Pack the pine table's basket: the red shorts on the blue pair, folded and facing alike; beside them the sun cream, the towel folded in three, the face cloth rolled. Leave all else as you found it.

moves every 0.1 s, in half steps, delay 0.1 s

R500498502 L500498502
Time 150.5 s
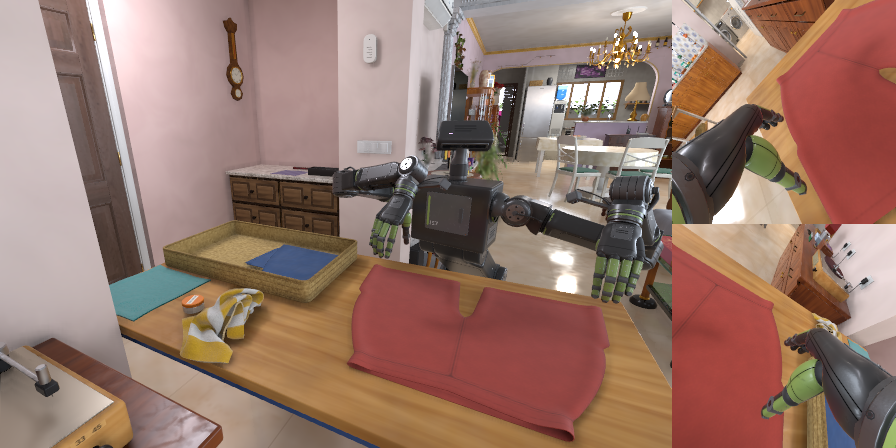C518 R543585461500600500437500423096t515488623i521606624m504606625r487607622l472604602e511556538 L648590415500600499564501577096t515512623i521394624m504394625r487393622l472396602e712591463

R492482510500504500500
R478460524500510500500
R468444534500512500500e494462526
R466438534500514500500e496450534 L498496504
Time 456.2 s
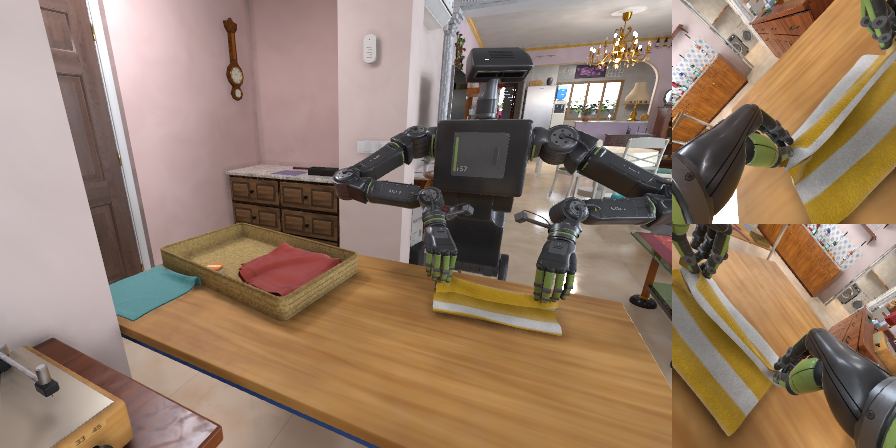C518 R576605453500599488500488401001t516536625i522552626m505551626r487547622l473549609e513555529 L627606430493599491563512577001t514461625i522445627m504445627r488453622l472451609e723557458

R506520518 L504514514498502502500
R506520516 L504518512
R504520518 L504518512
R504520516 L504518514
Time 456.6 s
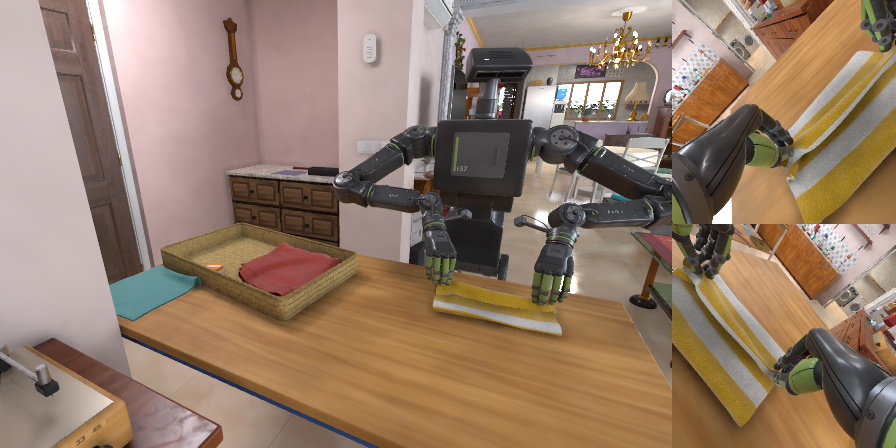C518 R577609456500599486500486401001t516536625i522552626m505551626r487547622l473549609e513558531 L628609433491599489563514576001t514461625i522445627m504445627r488453622l472451609e725558460

R504520516 L504516512
R502510510 L502508508
hold
hold
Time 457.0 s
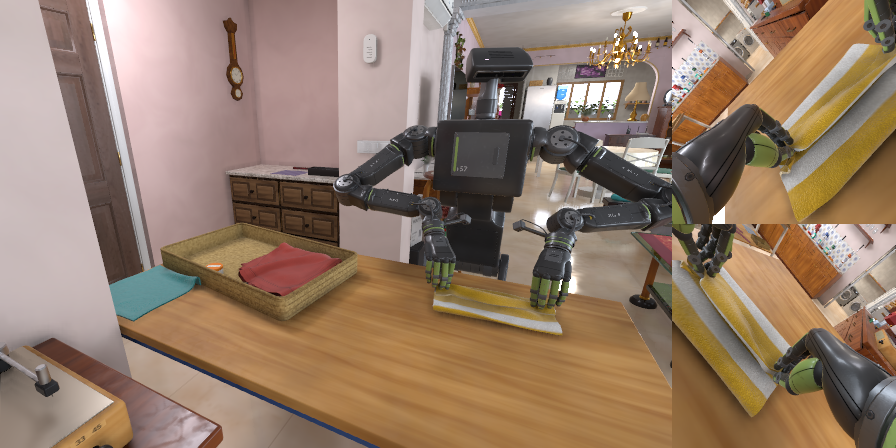C518 R578613459500599486500486401001t516536625i522552626m505551626r487547622l473549609e514561533 L629613435491599489563514576001t514461625i522445627m504445627r488453622l472451609e725559461

R500496504m500490494 L500496504t504466484
R502492508t502523490i498491496m500498496r499506501l498506501 L502494508t503478490i498511495m500504496r499493501l499494501
R502490510t500501498i499507500m500514501r499516501l498514501 L502492510t501501498i499492500m499490499r499479502l498484501
R502492508t500485499i499519499m501517500r499524500l500526500e496492498 L502490508t501518499i499488498m500485499r499479500l499477500
R502492508t500480500i500519499m500520500r500518500l501520499 L502490508t501522500i500482499m500488499r500481499l501480499
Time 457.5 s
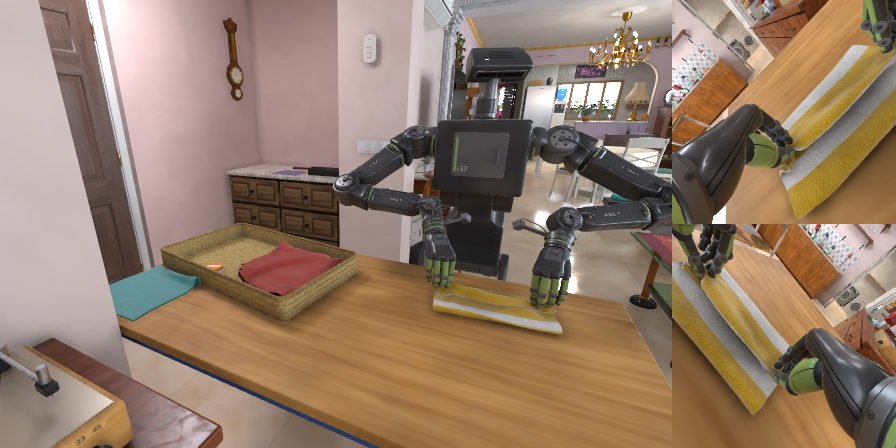C518 R578612460500599486500486401003t515537624i521555627m504555626r487553622l471555610e513560534 L629612436491599490563514576003t514460624i521443626m504442626r487446623l471445610e726559462

R502492508i500516499m500513499r502508499 L502490508t500520500i500485499m500488499r501490498
R502492508t500493500r501506499l501505499 L502492508t500508500i500491500m500493500r501493499l502494499
R502490510 L502490510i500498500m500496500
R502484512 L502484512
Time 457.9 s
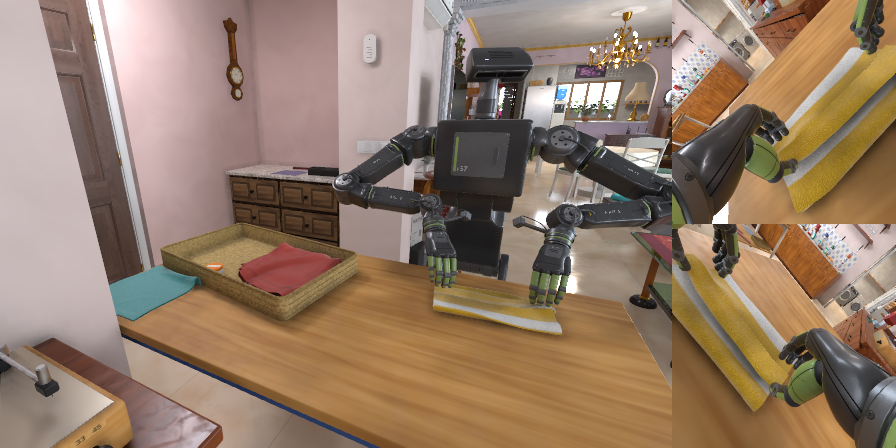C518 R579611461500599486500486401041t515519624i521574625m504574625r488571622l472575609e513559533 L629610437491599489563514576041t515481624i521425625m504426625r487427621l472425609e726558462

R502478514 L502478514t500499500
R504476514 L504476514
R506478516 L504476514
R506478516 L504478514
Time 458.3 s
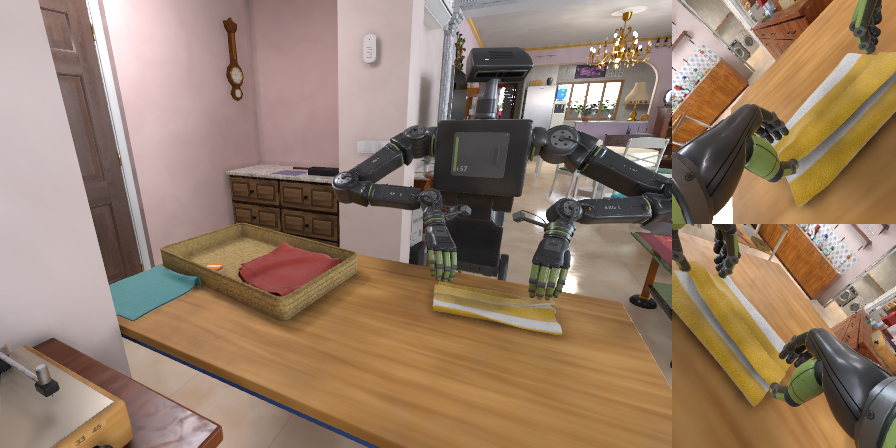C518 R579607464500599486500486401041t515519624i521575625m504575625r487575621l472576609e512558534 L630607440491599489563514576040t515481624i521426625m504426625r488425621l473423609e727556462

R502476514500498500500 L504476512500502498500
R494468504504496500500 L512468496502508496500
R482462496508494500500 L520462478506516494500
R478458492510492500500 L524458468506520492500
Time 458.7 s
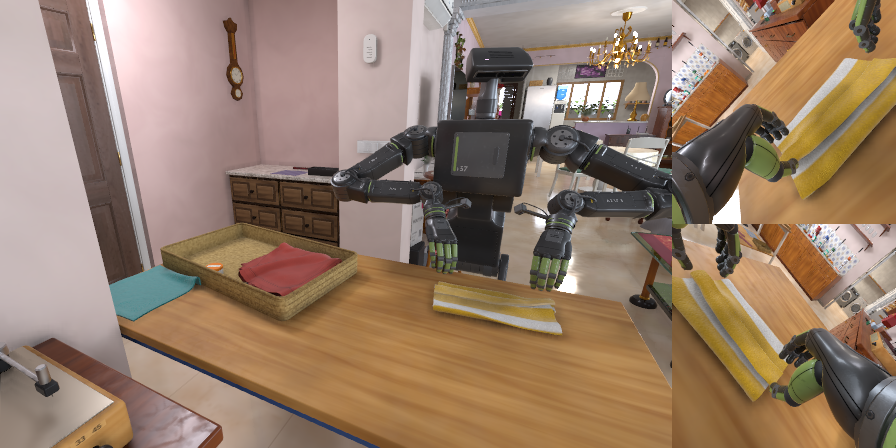C518 R580602466500599487502487401041t515519624i521575625m504575625r487575621l472576609e511556534 L632601441492599490565513575040t515481624i521426625m504426625r488425621l473423609e729553461

R478458490510492500500e482452494 L524456468506520492500
R480458492508492502500e484450492 L524456470506520494500
R478458492508492502500e488456496 L524458470506520494500
R480458492510492500500 L522456470506520494500
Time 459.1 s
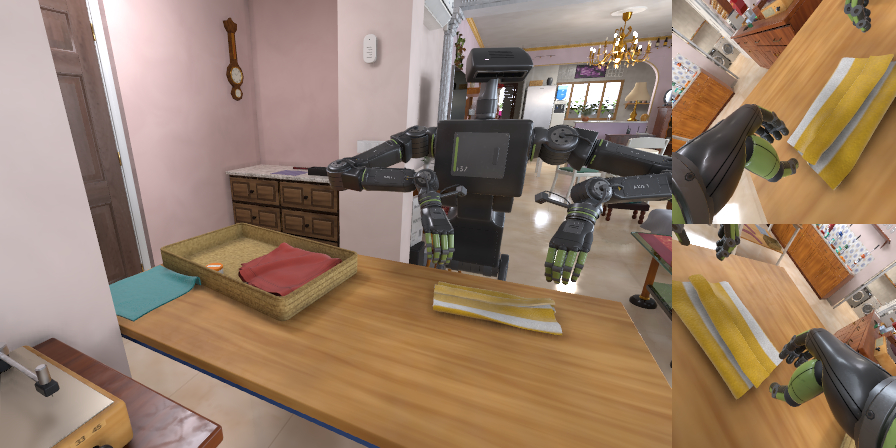C518 R575593464500600494508494400041t515519624i521575625m504575625r487575621l472576609e507546533 L637593434497600496576505564040t515481624i521426625m504426625r488425621l473423609e734540461

R482460494510492500500 L520458472506520494500
R486474496 L512474484504512496500
L504490498502504498500
hold
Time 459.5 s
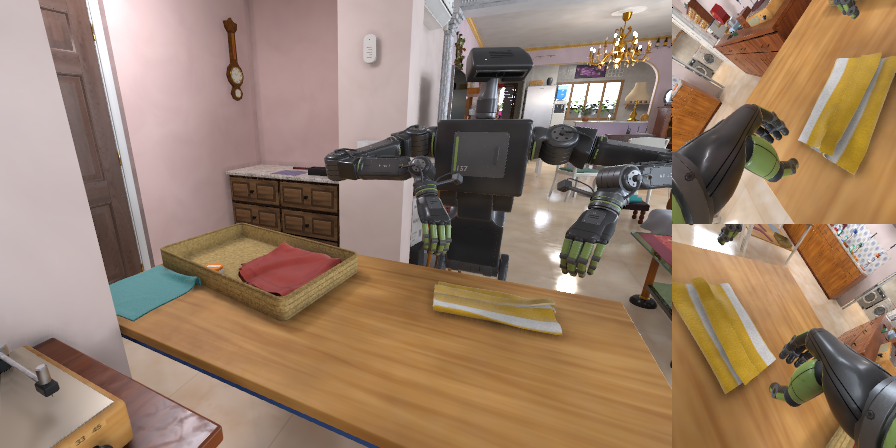C518 R571585462500600500513500401041t515519624i521575625m504575625r487575621l472576609e506539532 L642585428500600499584500554040t515481624i521426625m504426625r488425621l473423609e735534461

R500498504
hold
L500498502
R502504500504502498500 L494504504504494500500
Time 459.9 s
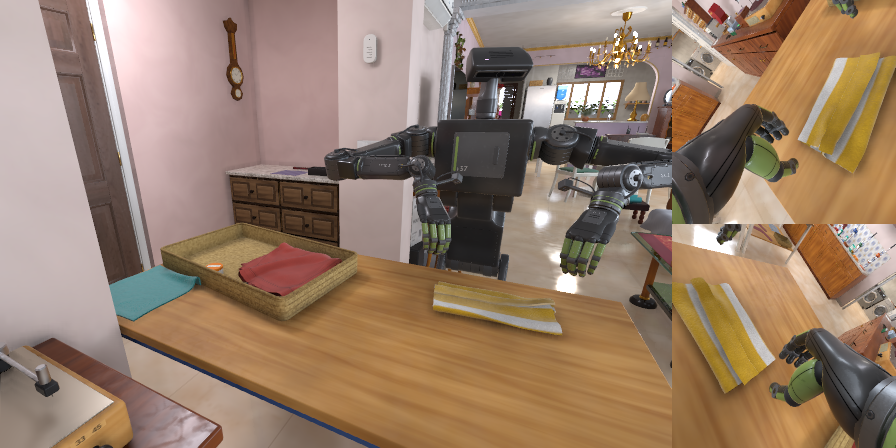C518 R571585462500600500513500401041t515519624i521575625m504575625r487575621l472576609e506539532 L642585428501600500584499554040t515481624i521426625m504426625r488425621l473423609e735534461

R506514496510510494500 L486514508510484498500
R506522492514516494500 L480520510516478494500
R508524490516516494500 L478522510518474494500
R508522490516516494500 L478522510516474494500
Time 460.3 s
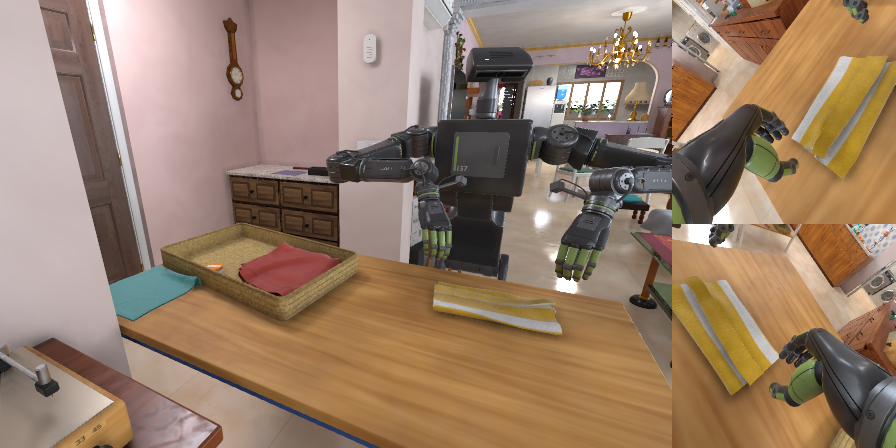C518 R572589461504600508505508400041t515519624i521575625m504575625r487575621l472576609e507541529 L639589430503600509577492563040t515481624i521426625m504426625r488425621l473423609e732539458

R508522490516518492500 L480522512516474494500
R508522492516518492500 L480522512518474494500
R508522492516518494500 L478522512518474494500
R506524492516516494500 L478522512516476494500
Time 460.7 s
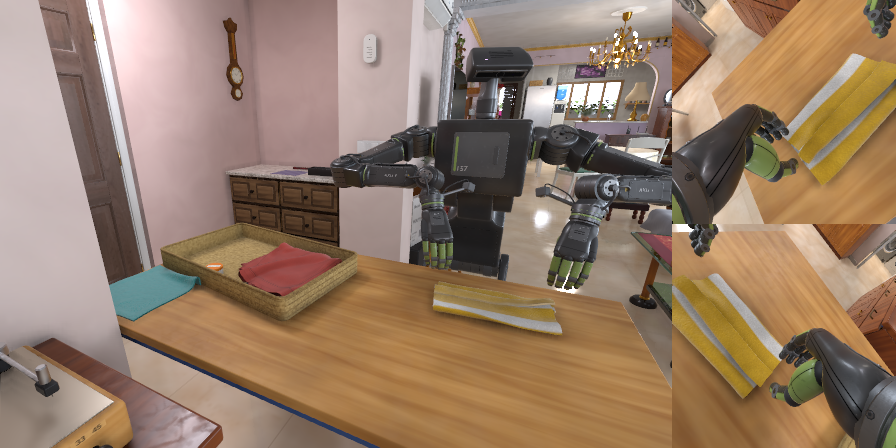C518 R575594459511597520493521402041t515519624i521575625m504575625r487575621l472576609e511543524 L634594432504597523562479576040t515481624i521426625m504426625r488425621l473423609e724546454

R508524492516516494500 L478522512516476494500
R508522490516518494500 L480524512516474494500e466520484
R508522492516518492500 L480524510516474494500
R506524494512512494500 L482522510514480496500
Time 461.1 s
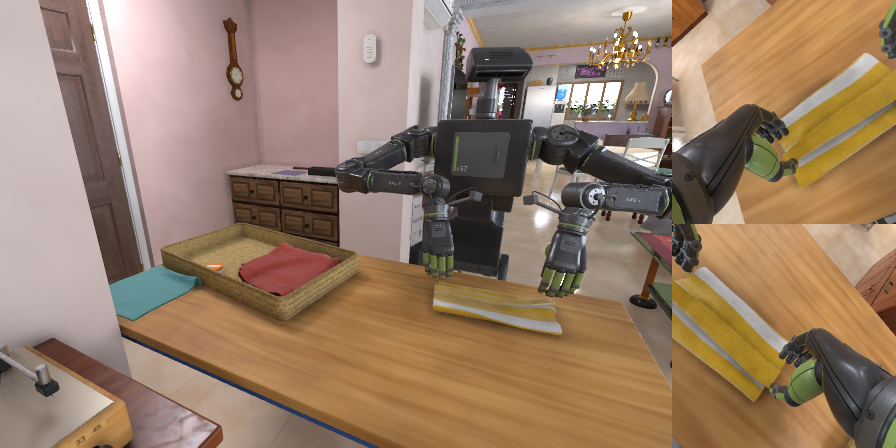C518 R577600457519593530482533407041t515519624i521575625m504575625r487575621l472576609e515546519 L630599434502593536546467583040t515481624i521426625m504426625r488425621l473423609e717552450

R504524498 L488522510
R504522502500502500500 L494524508
R502524502 L494524508
R502524502e504506498 L492524506
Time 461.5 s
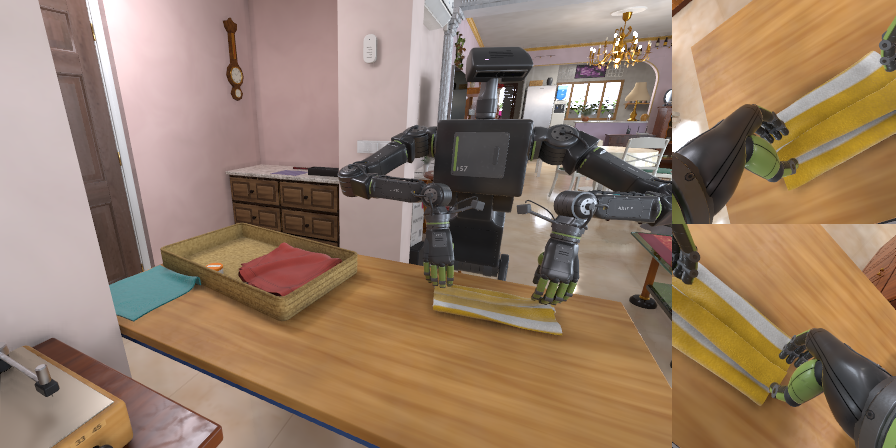C518 R578605456522592533479538410041t515519624i521575625m504575625r487575621l472576609e517549517 L628605436501591541540462584040t515481624i521426625m504426625r488425621l473423609e713555449

R504524502 L492524506
R502518500 L496518506
L498506504
hold
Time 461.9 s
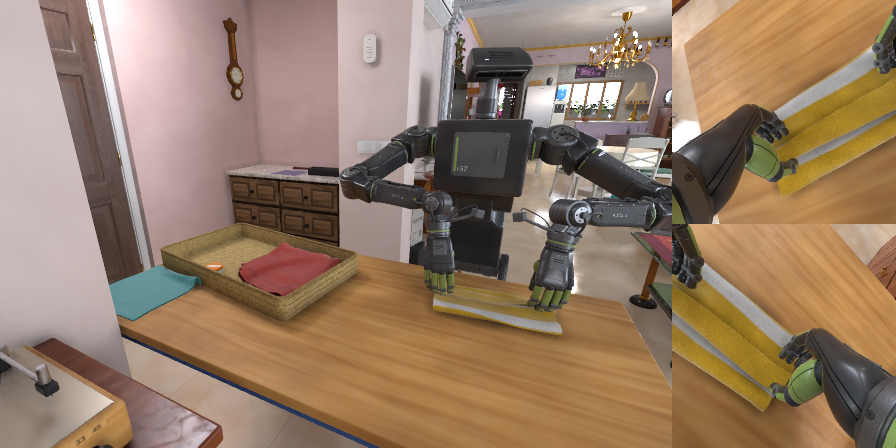C518 R578610456522592533479537410041t515519624i521575625m504575625r487575621l472576609e518551517 L626610437501591541540462583040t515481624i521426625m504426625r488425621l473423609e712558450

hold
hold
hold
L498496502
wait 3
R500500502 L500500502
R500504502 L500504502
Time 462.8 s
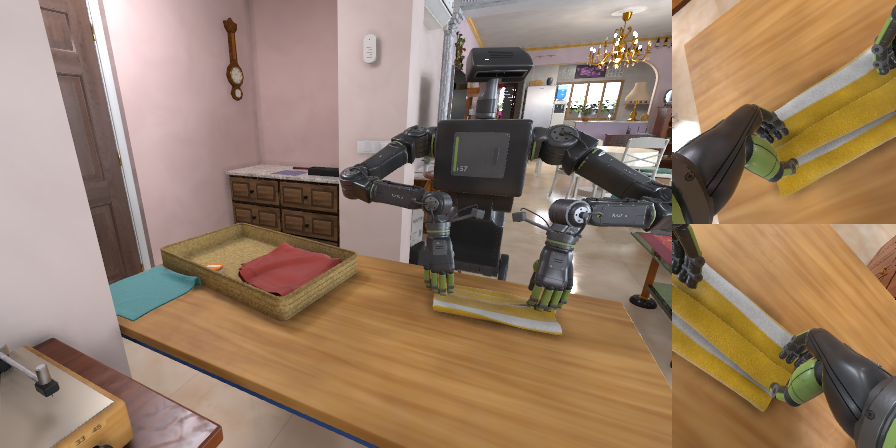C518 R579610456522592533479537410041t515519624i521575625m504575625r487575621l472576609e518551517 L626609437501591540540463584040t515481624i521426625m504426625r488425621l473423609e712558450

R500506504 L502508504
R500508504 L502508504
R500508504 L502508504
R500506502 L500508504500500498500
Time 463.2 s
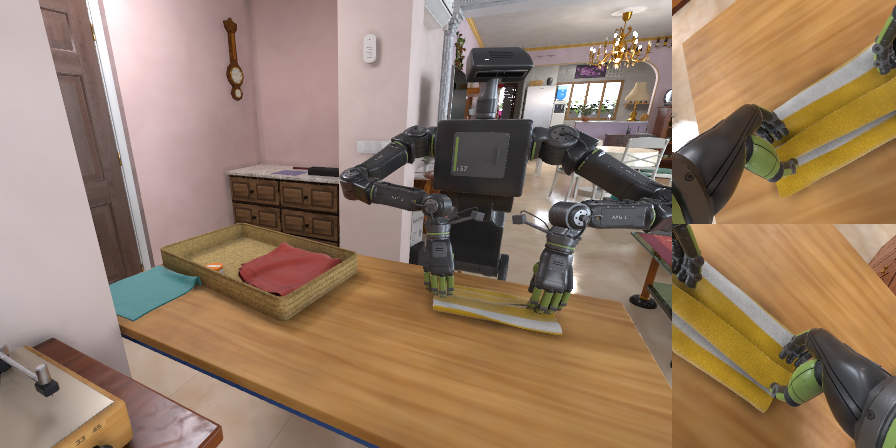C518 R579612456522592533479537410041t515519624i521575625m504575625r487575621l472576609e518552518 L626611437501591540540463584040t515481624i521426625m504426625r488425621l473423609e712558450

R500506502 L500508504
R500506502 L500508504
R500504504 L502506504
R500502504
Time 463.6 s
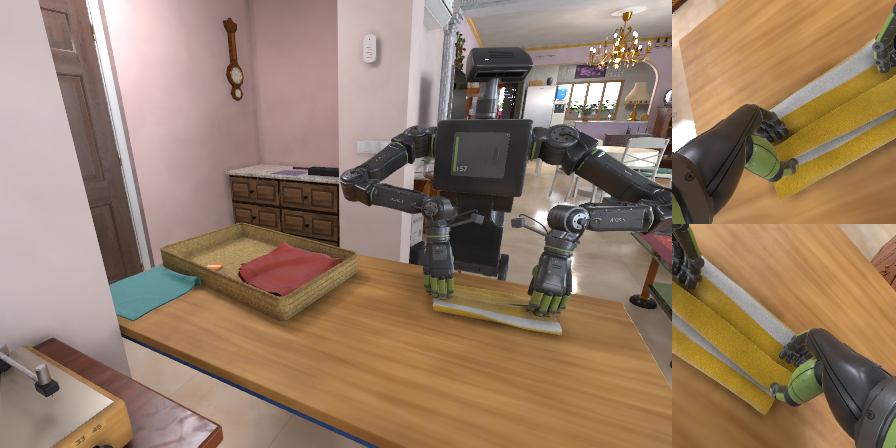C518 R579614456522592533479537410041t515519624i521575625m504575625r487575621l472576609e519553518 L627614437502591541540462583040t515481624i521426625m504426625r488425621l473423609e712559451

hold
hold
hold
R500498504 L500500502498500500500
R502498506502500502500 L502502506
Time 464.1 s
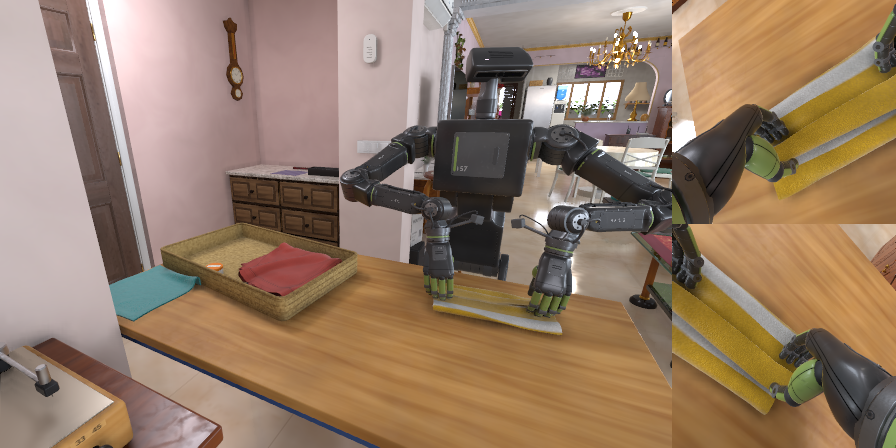C518 R579614456522592533479537410041t515519624i521575625m504575625r487575621l472576609e519553518 L627614437502591540540462584040t515481624i521426625m504426625r488425621l473423609e712559451

R502498510 L504502510
R504498514500500500500 L504500512
R504498516 L502498514
R504498516 L502498516r500500501
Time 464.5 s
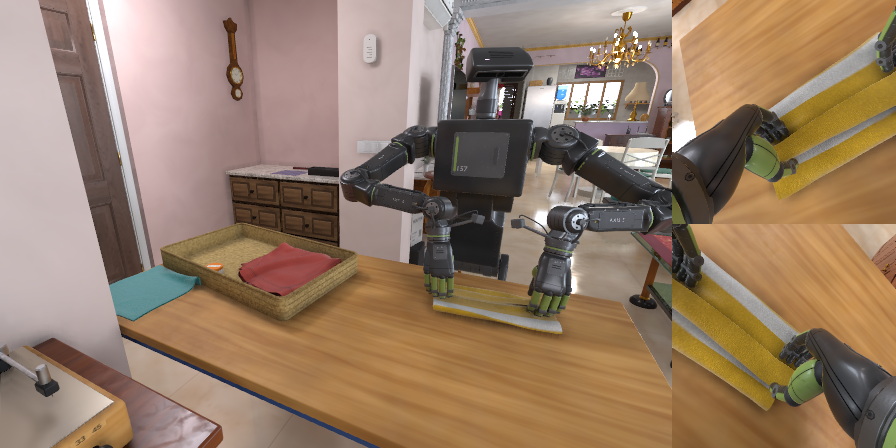C518 R579614458522592533478538410041t515519624i521575625m504575625r487575621l472576609e519553518 L627614439502592540540463584040t515481624i521426625m504426625r488425621l473423609e713559452

R504498514 L504500516
R504498514 L504498514m500500501
R504498516 L504498514i501500500
R504500514 L504498512
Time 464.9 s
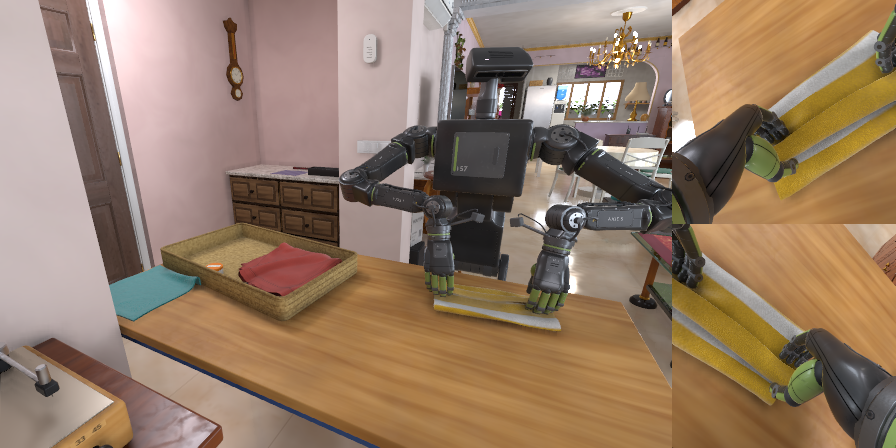C518 R580614461522592533478538410041t515519624i521575625m504575625r487575621l472576609e518554519 L628614441502592540540463584040t515481624i521426625m504426625r488425622l473423609e714559452

R502500510 L502500508
hold
Rm500499500
L500498504r499500499
R500496502 Li499501500
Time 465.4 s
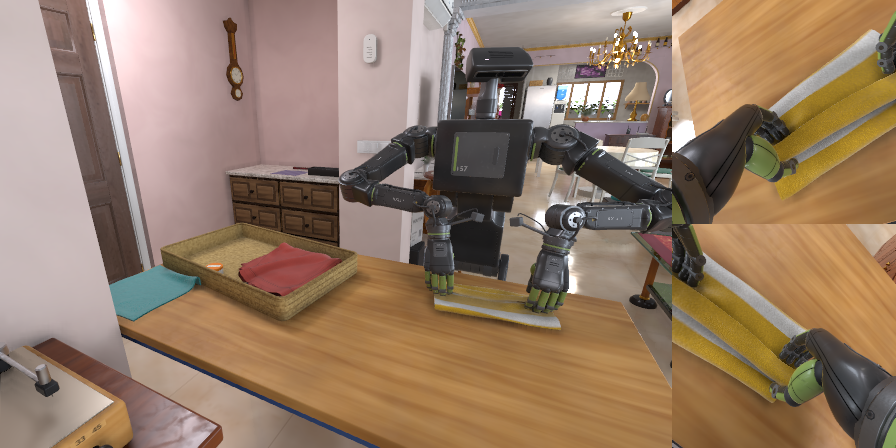C518 R581614462522592533478538410041t515519624i521575625m504575625r487575621l472576609e518554520 L629614442502592540540463584040t515481624i522426625m504426626r488425622l473423609e715559453

R502496506 L502496508
R504496508498500500500 L502494510m499499499
R504494510 L504494512
R504494512 L504494514i500499500r501500500
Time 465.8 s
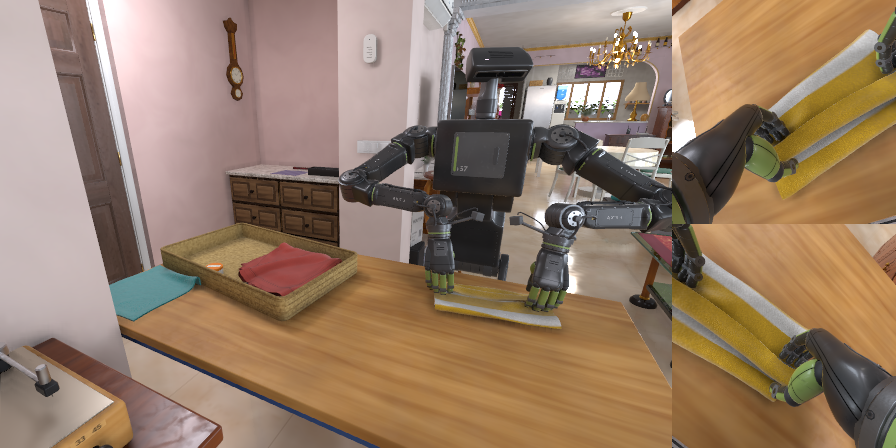C518 R581614463522592533478537410041t515519624i521575625m504574625r487575621l472576609e517554520 L629614443502592540540463584040t515481624i521426625m504425625r487425621l473423609e715559453

R502494512 L504494514
R502494512 L502494512m501501500
R502494512 L502494512
R502496510 L504494512
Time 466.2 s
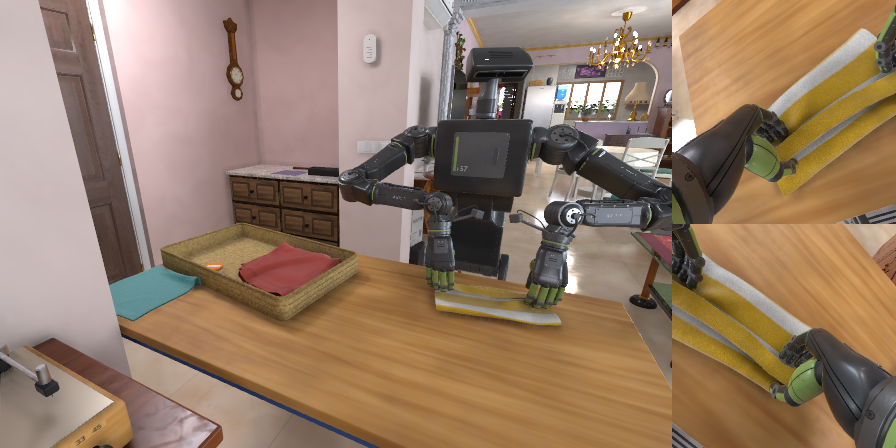C518 R582613465522592533478537410041t515519624i521575625m504574625r487575621l472576609e517554521 L630613446502592540540463584041t515481624i521425625m504425625r488425621l473423609e716559453

R502496508 L502496508
hold
hold
hold
hold
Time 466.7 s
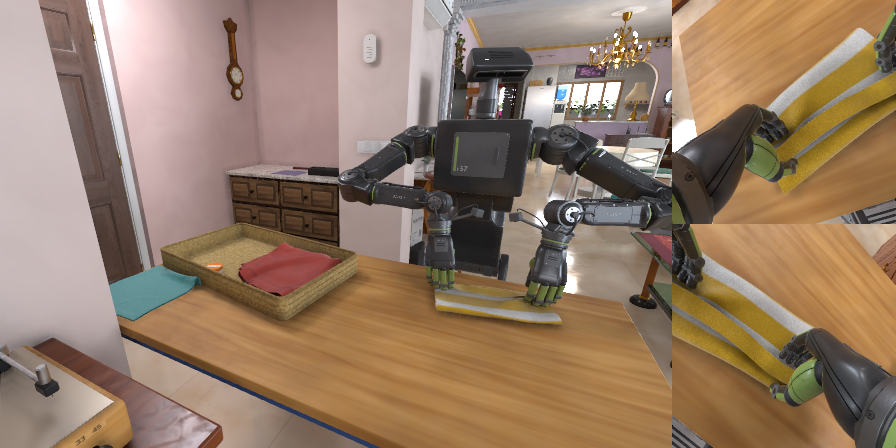C518 R583612466522592533478537410041t515519624i521575625m504574625r487575621l472576609e517554521 L630613447502592540540463584040t515481624i521425625m504426625r488425621l473423609e717559454

R502496506500500498500 L502492506
R504494512 L504488508502500500500
R504494516 L504488512
R504494516 L504492516
R506494514 L506496518
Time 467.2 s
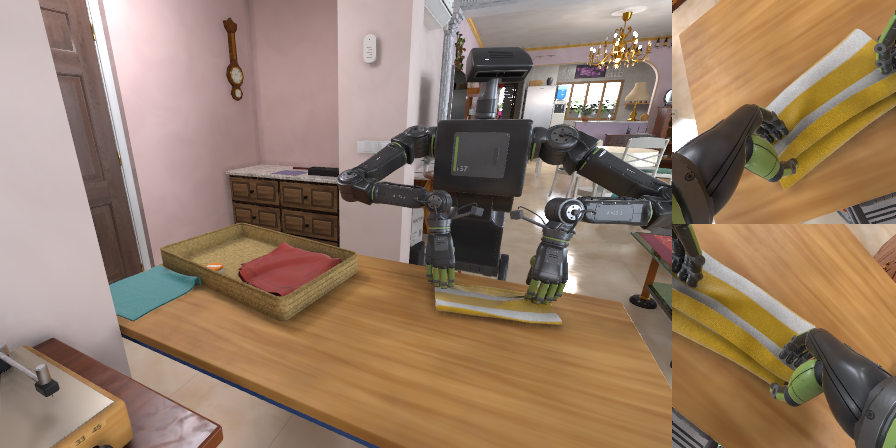C518 R583612468522592533479537410041t515519624i521575625m504574625r487575621l472576609e516554522 L631611448502591541540462583040t515481624i521425625m504426625r488425621l473423609e717558454

R506494514 L506496518
R504494516e496494500 L506496518
R504494516 L506496518
L504496512
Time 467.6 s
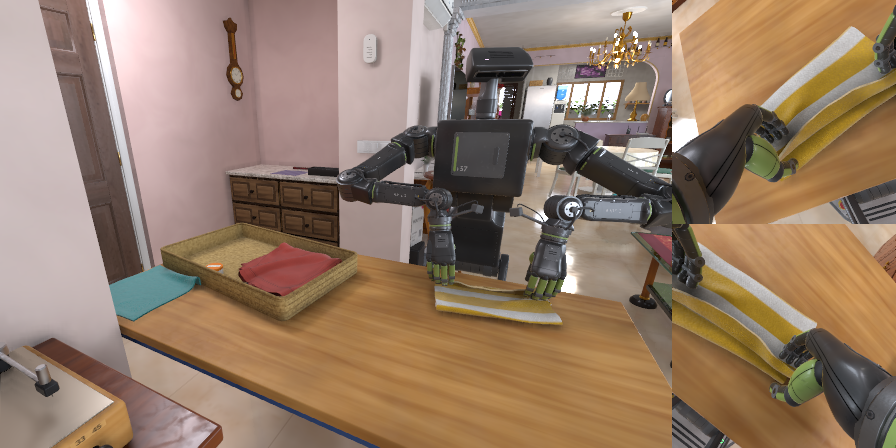C518 R584611471522592533479537410041t515519624i521575625m504574625r487575621l472576609e516554523 L632610452502591541540462583040t515481624i521425625m504426625r488425621l473423609e719557454

hold
hold
hold
hold
